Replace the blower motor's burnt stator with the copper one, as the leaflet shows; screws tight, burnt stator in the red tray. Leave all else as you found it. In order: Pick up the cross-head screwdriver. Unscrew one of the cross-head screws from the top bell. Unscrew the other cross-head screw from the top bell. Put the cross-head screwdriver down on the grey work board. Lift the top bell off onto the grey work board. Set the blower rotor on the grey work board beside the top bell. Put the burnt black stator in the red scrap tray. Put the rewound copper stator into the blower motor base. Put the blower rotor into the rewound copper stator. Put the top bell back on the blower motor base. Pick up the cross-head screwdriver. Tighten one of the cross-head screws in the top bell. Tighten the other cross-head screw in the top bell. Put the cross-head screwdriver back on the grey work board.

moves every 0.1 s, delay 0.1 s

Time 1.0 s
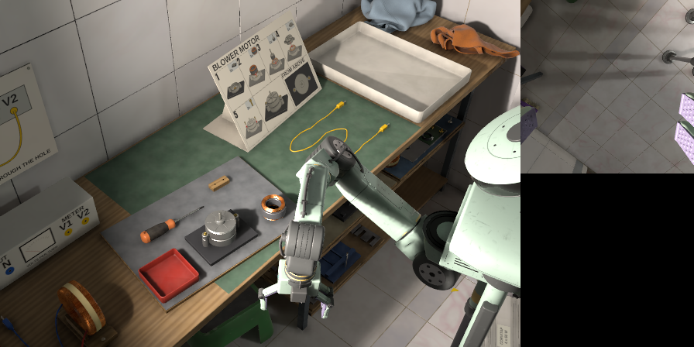C544 R520786440496600505600504496120e545752521

hold
R500497500
R500490500e500491500
R500482500e500482500
R500476500e500476500
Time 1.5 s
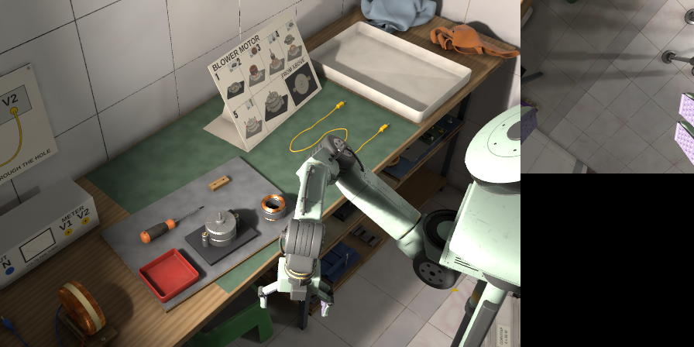C544 R520783440496600505600504496120e545750520

R500474500e500476499
R500475500e500477499
R500479500e500478500
R500487500e499483502
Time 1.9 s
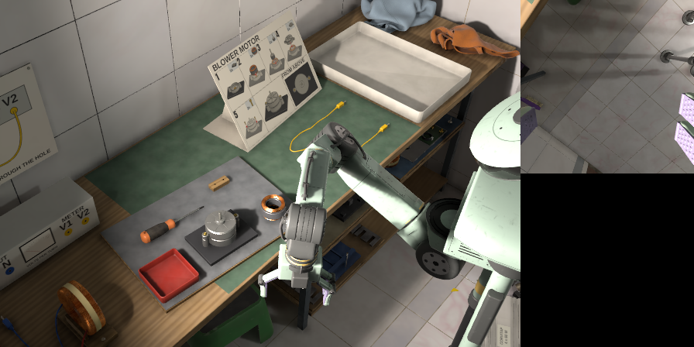C544 R520773440496600505600504496120e545740520

hold
hold
R500501500
hold
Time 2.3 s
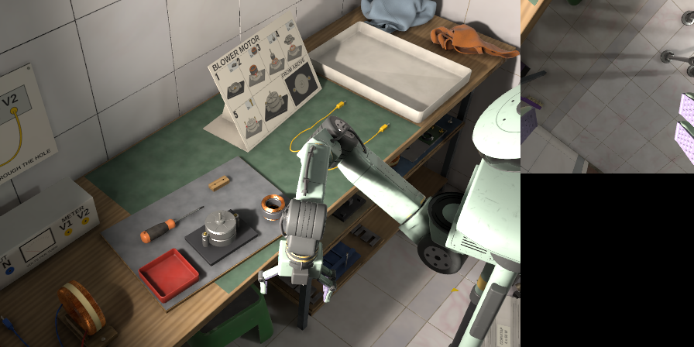C544 R520771440496600505600504496120e545736521

hold
B500501499
B501504497
B503509494
B506514491
B508519488
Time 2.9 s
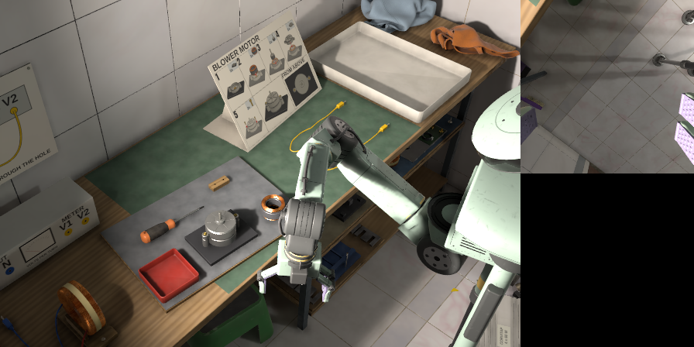C544 R519771440496600505600504495120e544736520

B509524484
B510529481
B512532479
B514535477
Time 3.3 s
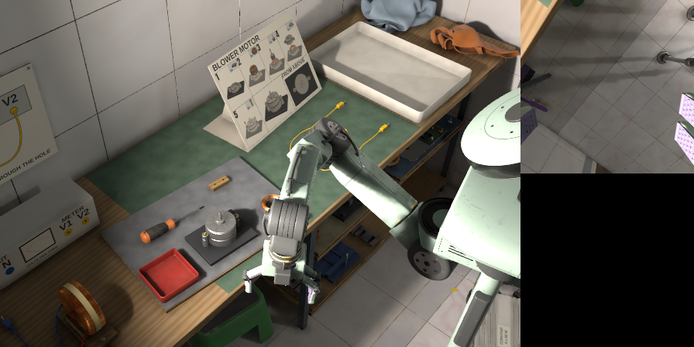C544 R511771439496600505599504491120e539736519

B515538475
B516541472
B516543471
B517544471
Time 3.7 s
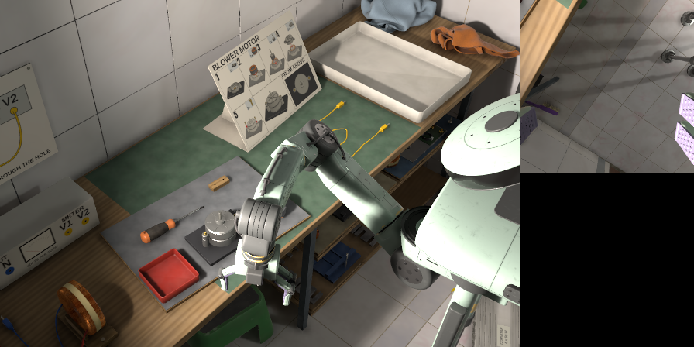C544 R497771440496600505599504484120e532736517

B517544471
B518544470
B518544470
B517543472
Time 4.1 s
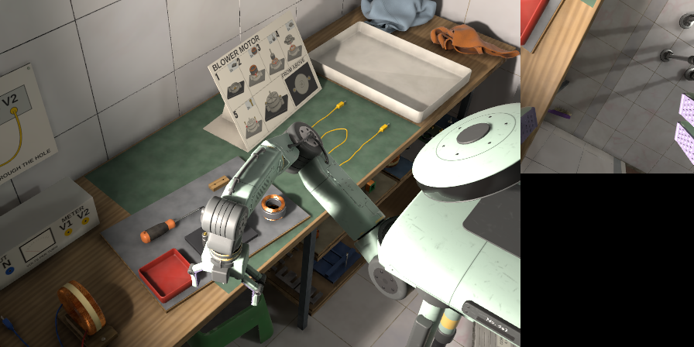C544 R482771441497600505597504475120e522736515

B515541473
B514538474
B514536476
B513533478
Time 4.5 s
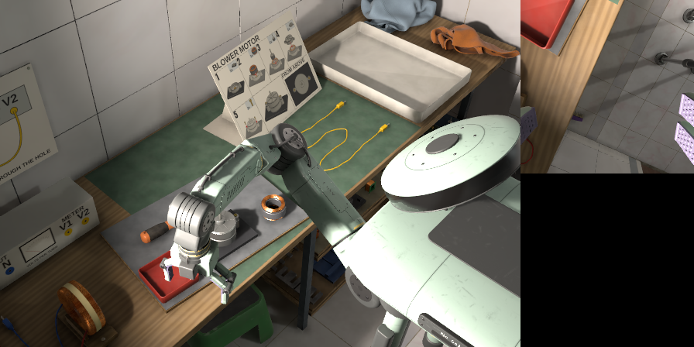C544 R467771444497600506595504468120e513736515

B511530480
B509525484
B508520487
B506515490
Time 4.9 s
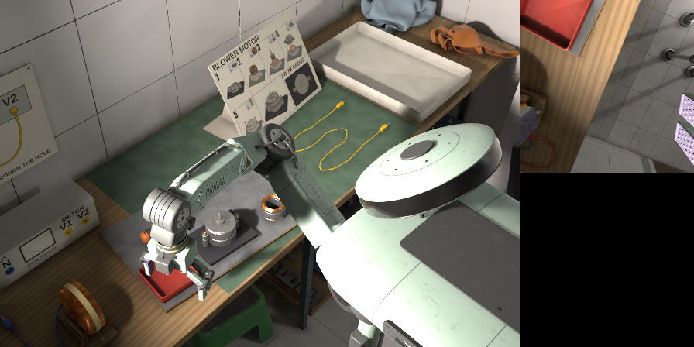C544 R456771447498600506592504462120e507736514

B504511492
hold
hold
hold
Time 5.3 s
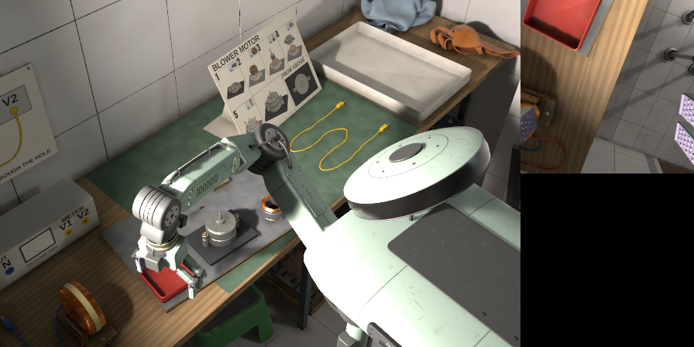C544 R452771448498600506592504460120e504736515

hold
hold
R492500500499501503500
R482499501498501508497
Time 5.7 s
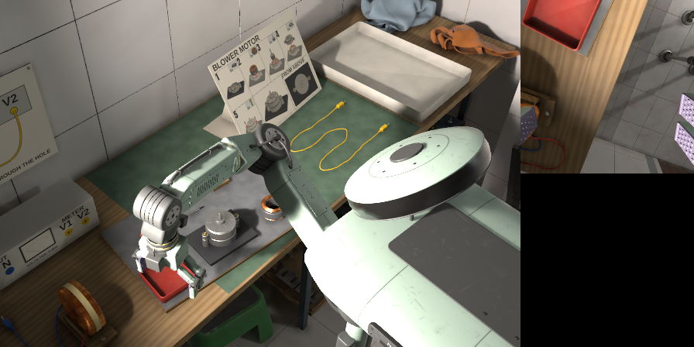C544 R453771448498600506592504460120e505736515

R467497503497502514500
R455494504496503520495
R442489507495503527500e498517509
R435483510495502531496e497524512
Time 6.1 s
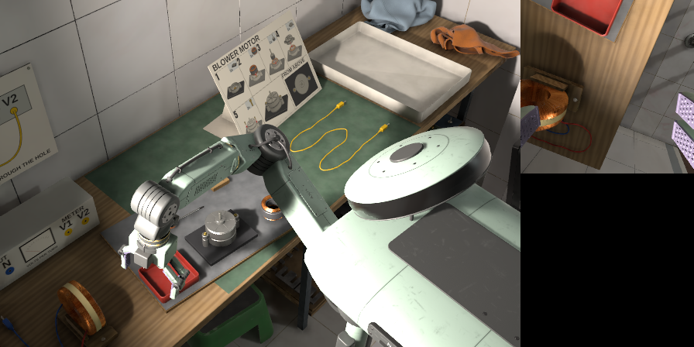C544 R440770449480598502588519457114e504738516

R434475513496501533500e499521511
R436468515498499534496e504515511
R441460517500497535500e508511511
R446455519502495535496
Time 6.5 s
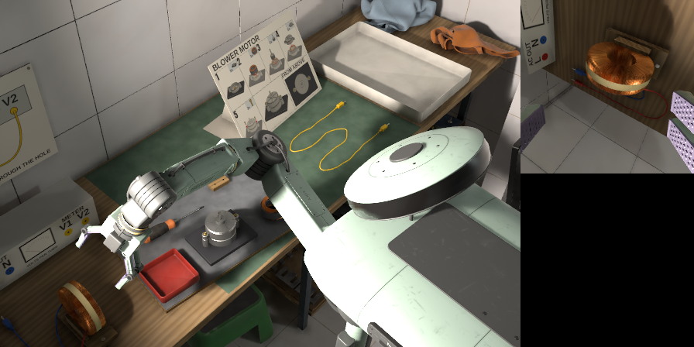C544 R414760454440580498572552454108e504746520

R454448519505493536500
R460442517509491538494e508516512
R470438513513488539500e510517513
R480437509516486539493e509521513
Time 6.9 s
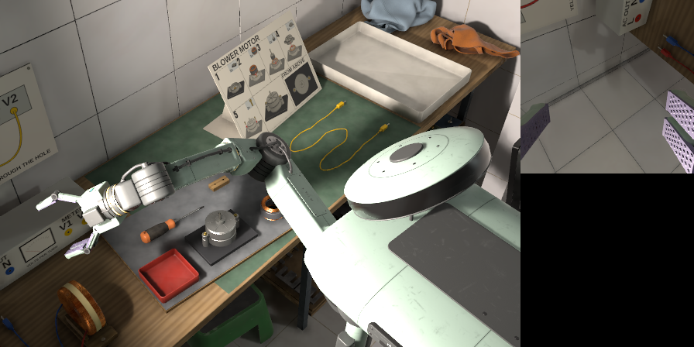C544 R394740461410543495542584465101e506751524

R492441503521483537500e510522513
R501448498526481537493e514517513
R512462491530479533500
R520478486533479529493
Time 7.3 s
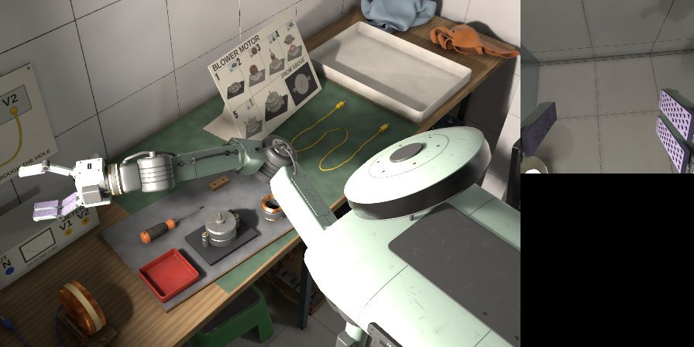C544 R389716463403497477497600497091e511757529

R524495486533481523500
R523508489531483517500e549430487
R523519493531484513496e541435480
R526537495535483509500e530455482
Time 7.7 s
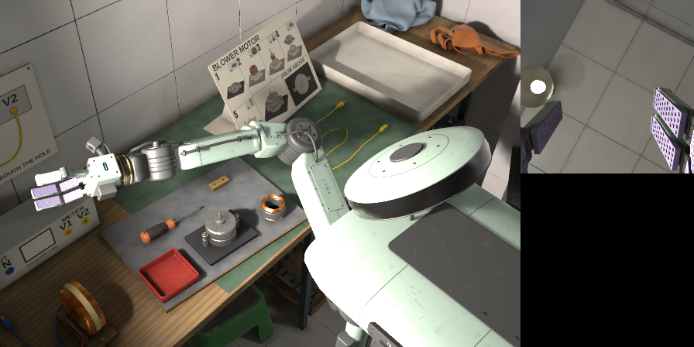C544 R397711458416483448461585535084e528741529

R528552501539483506495e521477490
R527561509539485501500e514491497
R525564518538487498496e511496500
R524565526536489495500e510498501
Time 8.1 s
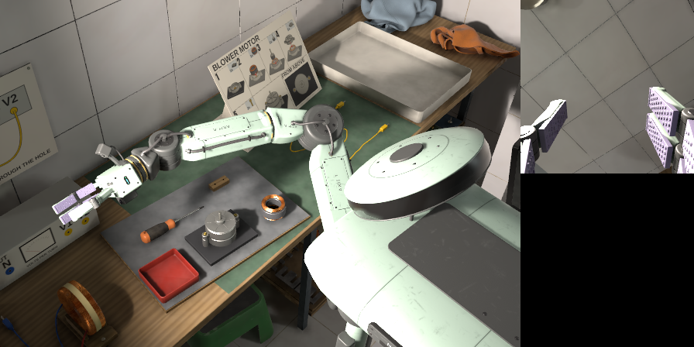C544 R408730458431509428443555561076e538729525

R523563533534490494497e509498500
R522558538531493492500e508499500
R523555542529494490497e507502502
R524551546527496489500e506508506
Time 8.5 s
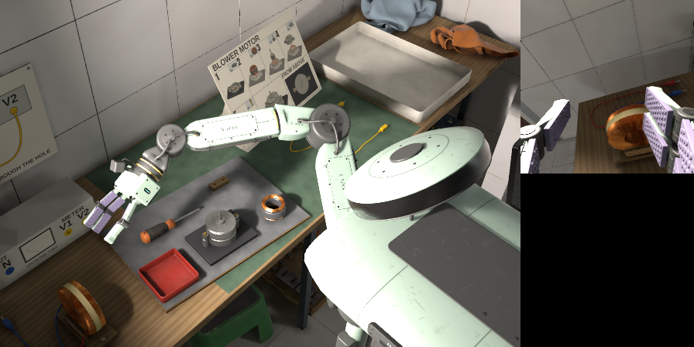C544 R418756470443548433437527573070e542729526

R524547550527497489500e505513509
R525543553525498488500e504518512
R523539554523499488496e501524514
R517537555519499490500e497533516
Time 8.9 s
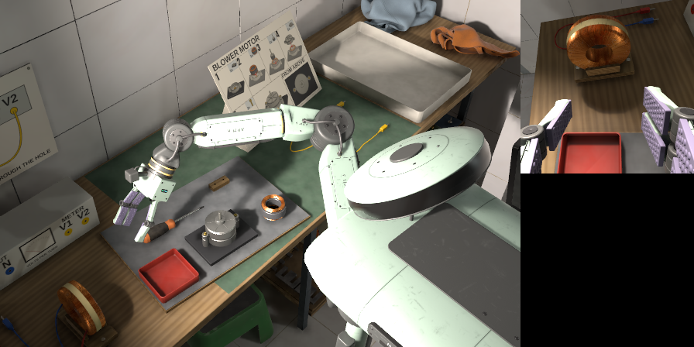C544 R428775490456577453436509576067e545735530

R511535554514500492500e494540517
R503531547509500494500e492537514
R498526538
R496518525503500499500
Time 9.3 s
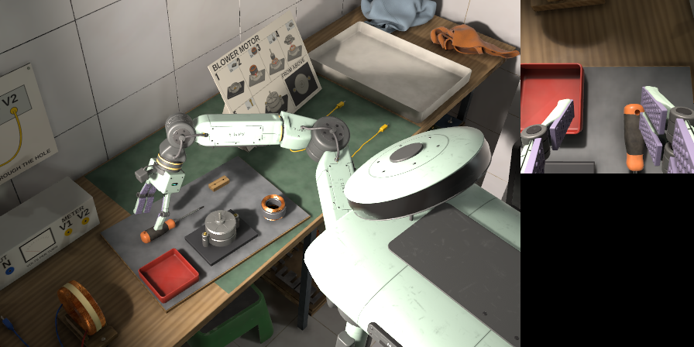C544 R433789512465589470436501577063e543750537

R496511515
R498505507
R499502503
hold
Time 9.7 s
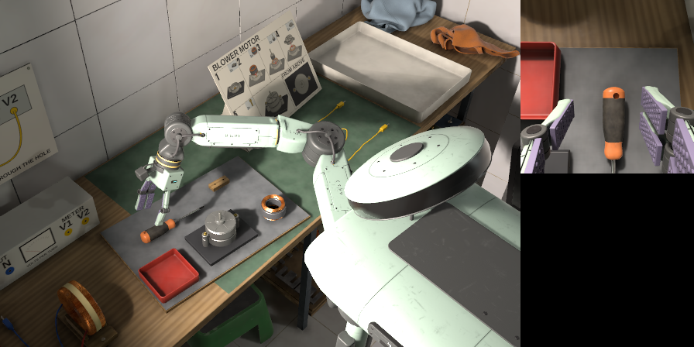C544 R432795519466590472436500577063e542754538

R500500500
hold
hold
R500506501
R500513502500500500494
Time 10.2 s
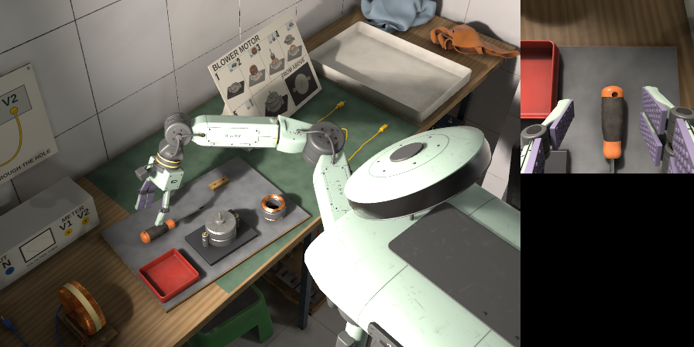C544 R432795520466590472436499577063e542754538

R500523504
R499528505500500500491
R499531505
R500529504
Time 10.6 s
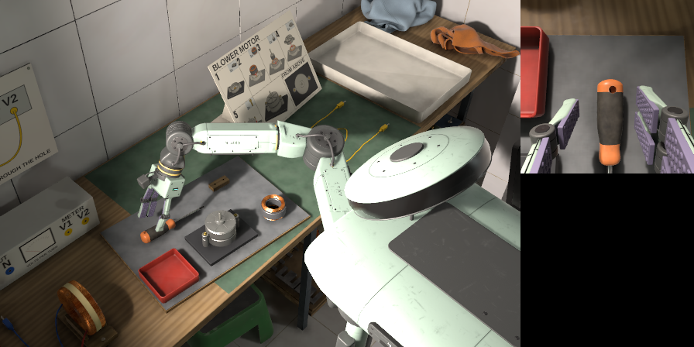C544 R431805521466590472436500577054e542758539

R501524502
R500517501500500500500
R500511500
R500506500
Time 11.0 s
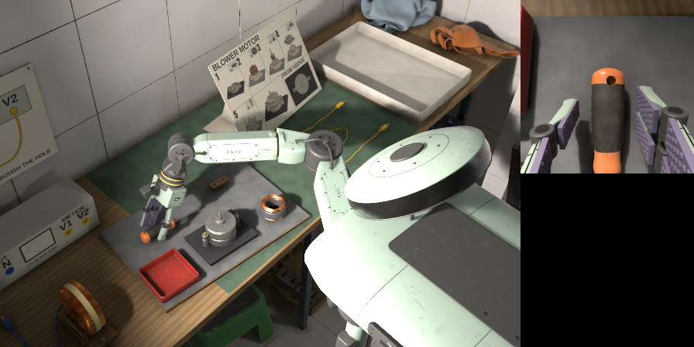C544 R431814522466590472436500577054e543763540

hold
hold
R500500500500500500460
R500500500500500500460
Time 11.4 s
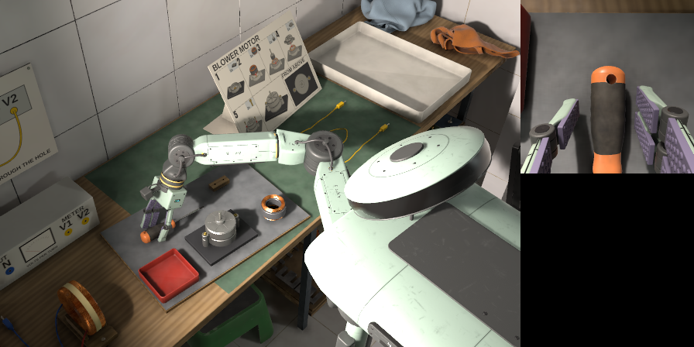C544 R432815522466590472436500577054e543764540

R500500500500500500460
R500500500500500500460
R500500500500500500460
hold
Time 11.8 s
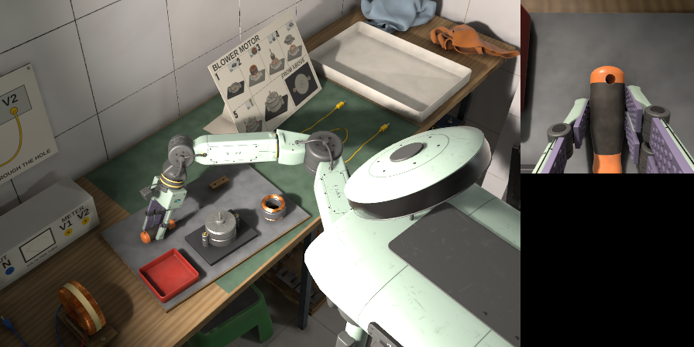C544 R432815522466590472436500577033e543764540

hold
hold
hold
hold
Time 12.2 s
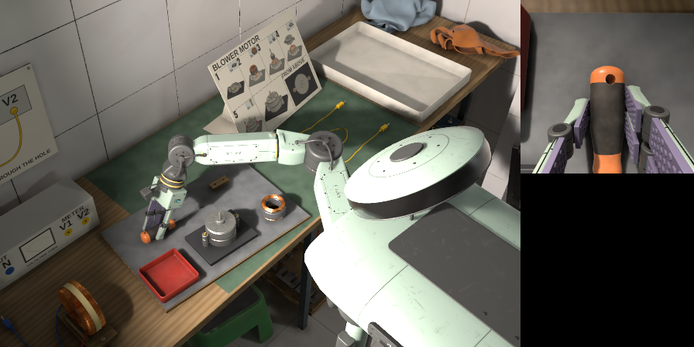C544 R432815522466590472436500577032e543764540

R501494503498500503500
R503486507495500506504
R506478514491500510500
R510472522488500513500
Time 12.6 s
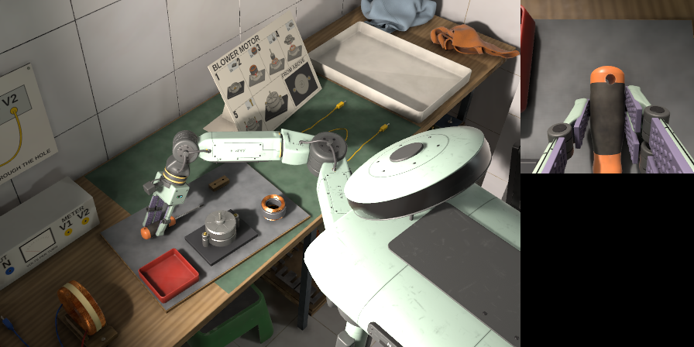C544 R432811524461586468436500577033e545765541

R513471529487500515500
R515473533487500516500
R516477533487500515500
R517478533487500515500
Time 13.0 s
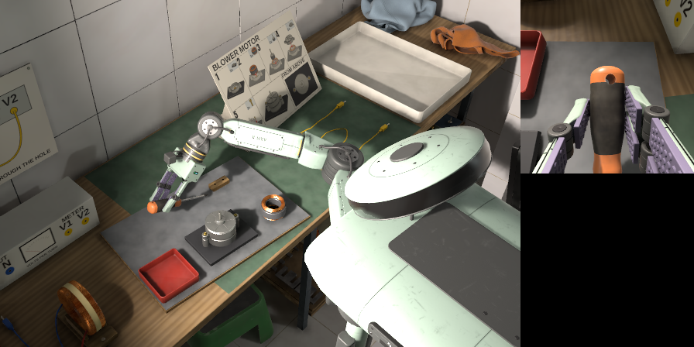C544 R438800536444569454436500577033e556775542

R516479528491500511500
R516479523496500505500
R515478517504500495500
R516477516511500486500
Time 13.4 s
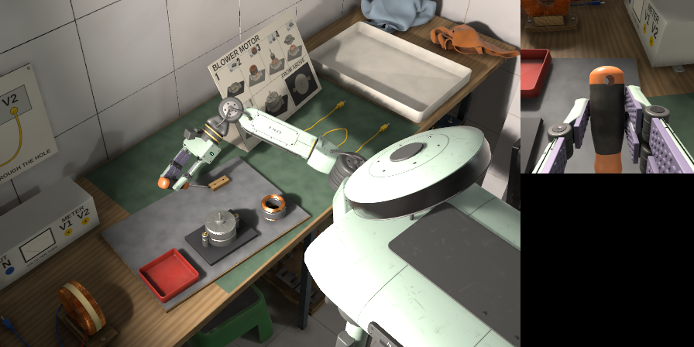C544 R445791547436556447436500577033e562783541

R516477514516499481500
R517480514517500480500
R518482515517500480500
R520483517518500479500
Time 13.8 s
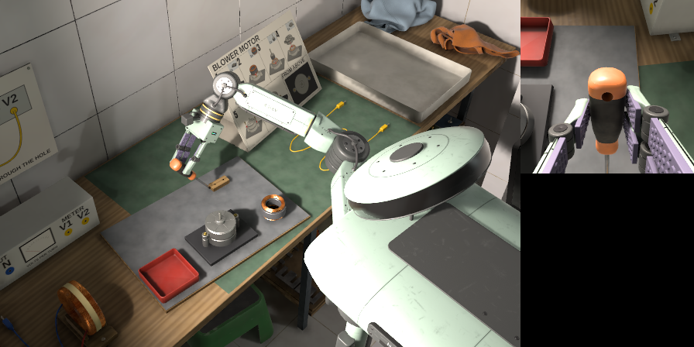C544 R452782553454580462436500577031e558764541

R520486517518500479500
R521488517518500479500
R521492517517500480500
R520494517516500481500
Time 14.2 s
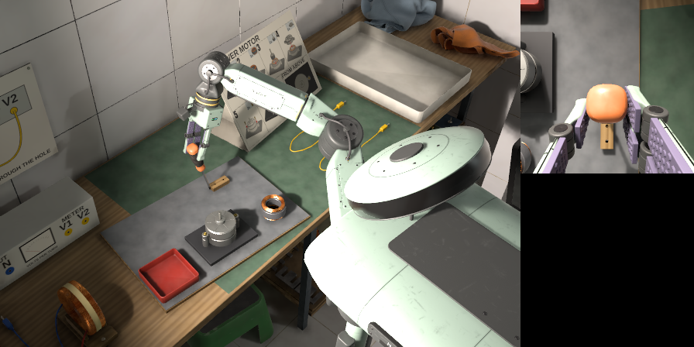C544 R460776560480597483436500577031e552747536

R516496514513500484500
R511497509509500489500
R506499504505500494500
R503499502503500497490
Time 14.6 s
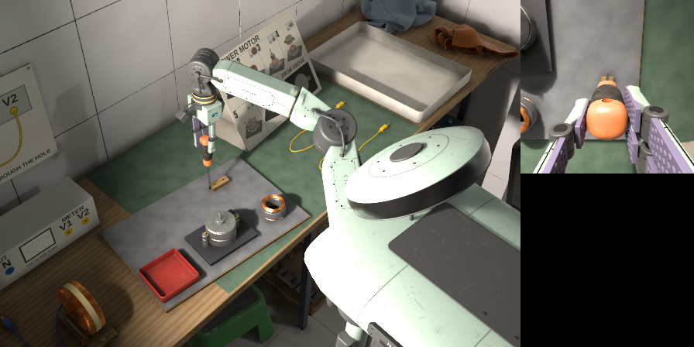C544 R466775565499600499436500577031e547739532

hold
R500500500
hold
hold
R501495497500522499500
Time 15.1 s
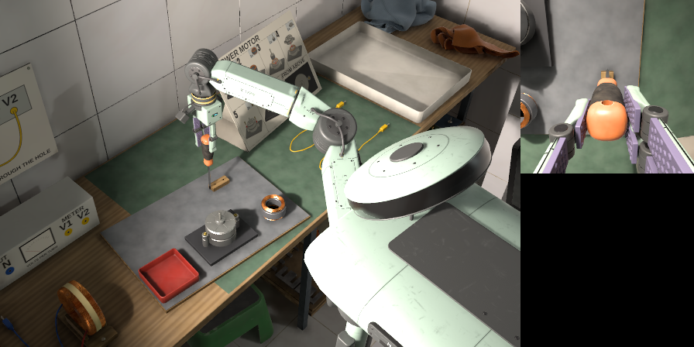C544 R467775565500600500436500577031e547738532

R502490492501544499500e501492495
R506484485501554499500e507488493
R510482479500554500500e512492496
R513482474500555500500e517492496
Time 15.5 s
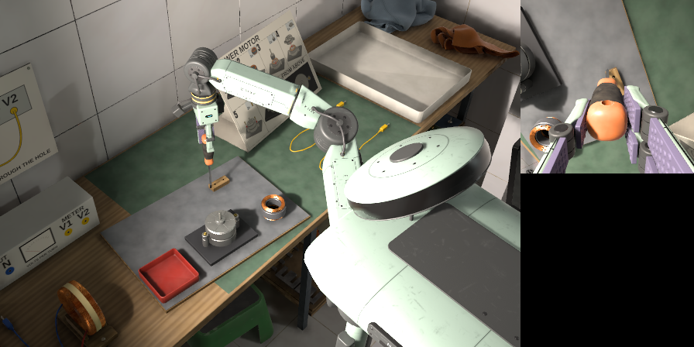C544 R468772562501600501479499598031e548735530

R514486473499554500500e518496498
R514487472499554500500e518499499
R515487472499555500500e518498498
R515487471500556500500e518496496
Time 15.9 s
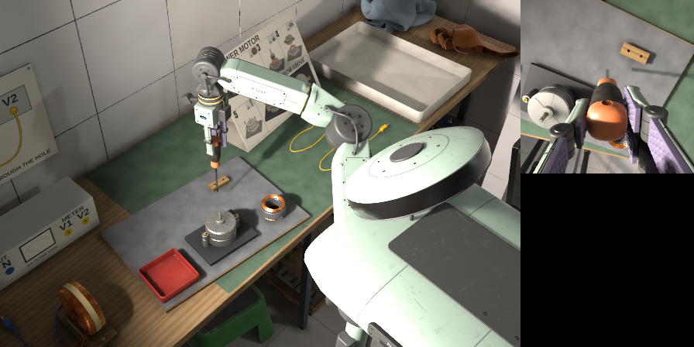C544 R473765551501600500554500584031e555733529

R514487472500554500500e516496496
R514490472499554500500e516496496
R514492471499555500500e516497496
R513496471499555500500e515501498
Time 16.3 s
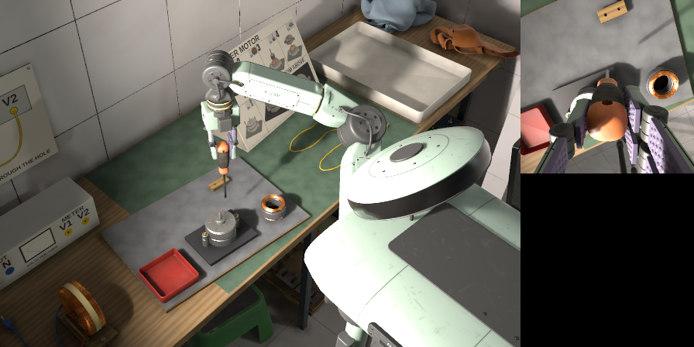C544 R479760539500600500598500521031e563731527

R513499471499555500500e514503499
R510501478499553500500e512498496
R506501486499549500500e507500498
R503500492499533500500e502502501
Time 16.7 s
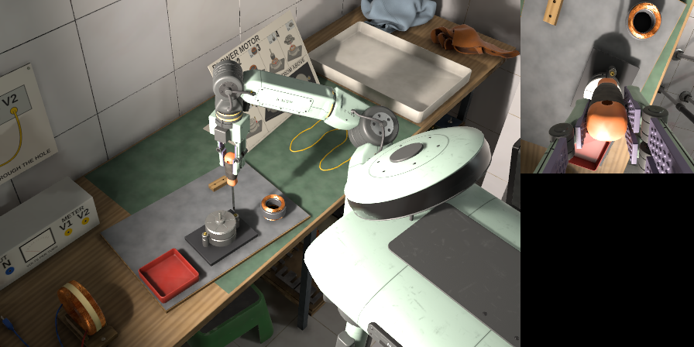C544 R484759528499600500584501446031e569731526

R501500497500514500500e500503502
hold
hold
R500499500499500500500
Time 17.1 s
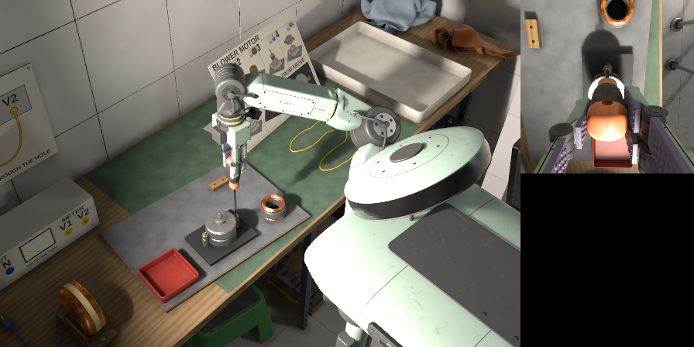C544 R485759526499600500564500424031e570731526

hold
R500500500
hold
hold
hold
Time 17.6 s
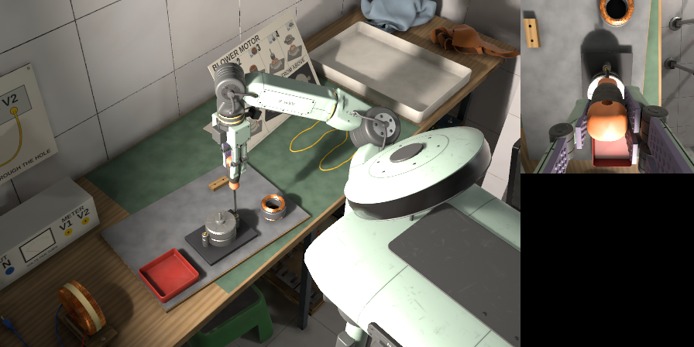C544 R485759526499600499564500423031e570731526

R499500501
R499501501
R499502500
R500504500
R501506500
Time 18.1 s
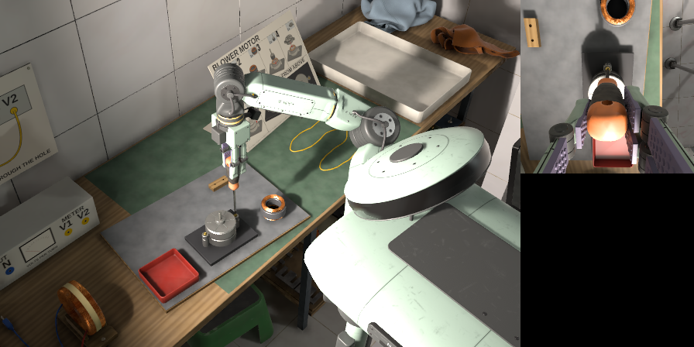C544 R485760526499600499564500424031e569731526

hold
hold
hold
R500502500500477500500
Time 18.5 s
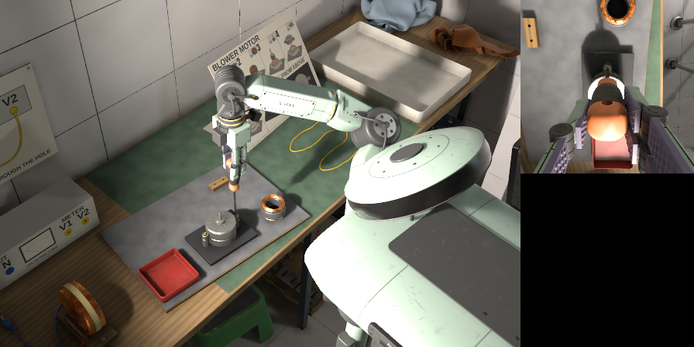C544 R485761526499600499564500424031e570732526

R501502500500454500500
R501502501499442500500
R501502501499442500500e493516510
R501502500500443500500e497505503
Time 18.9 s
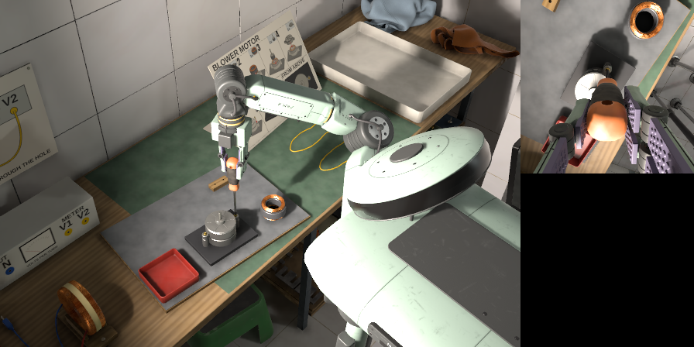C544 R485761527500600498597500475031e567739531

R501502500500442500500e499501501
R500502501500442500500e499501501
R500502501500442500500e500498499
R500502501500442500500e501497498
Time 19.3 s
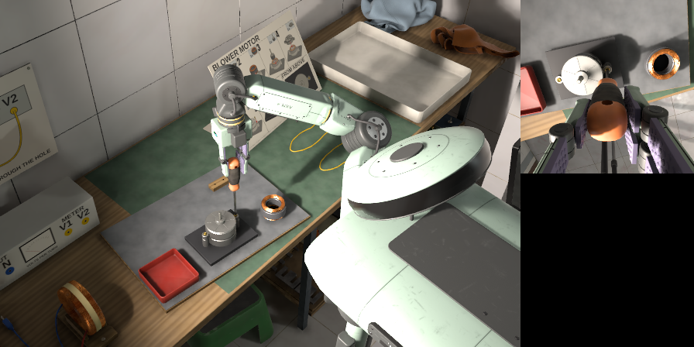C544 R486761527501600498583500555031e566740532

R500502501500443500500e499502501
R500502501500442500500e496507504
R500502501500442500500e497507504
R500502501500442500500e499504502
